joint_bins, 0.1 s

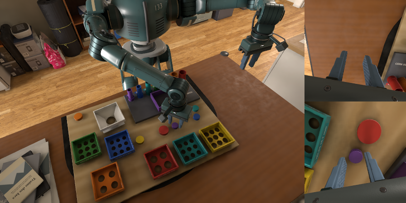R joints 100 -3 -120 58 -65 70 -85, 537 29 47, 0 0 -100, -65 -76 0, 37. L joints 110 70 -96 103 -81 101 -141, 424 369 196, 1 1 -100, 10 -100 -1, 33. Torso joints 336. Base. Camera 913 -119 683, -63 9 -77, 21 98 -5

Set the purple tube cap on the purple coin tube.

129 127 123 128 132 125 127 85 128 128 128 128 128 128 128 76 128 128 128 128
